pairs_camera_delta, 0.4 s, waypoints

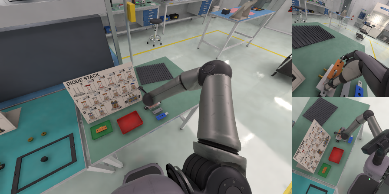R 54 3 727, -23 22 95, 87 -39 30, 59, tips 13 -10 103, 13 85 105, 6 37 62, -9 34 55. Base. Head -18 52. Camera 673, 0 -61 -79

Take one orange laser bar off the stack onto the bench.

position x=+0 y=-1 z=-1 grip=-8 thumb thumb_x=+0 thumb_y=+4 thumb_z=+1 index index_x=+0 index_y=-5 index_z=+0 middle middle_x=+0 middle_y=+0 middle_z=+0 ring ring_x=+0 ring_y=+0 ring_z=+0 | base forward=+0 left=+0 turn_left=+0.0 | head pan=+0.0 tilt=-0.2
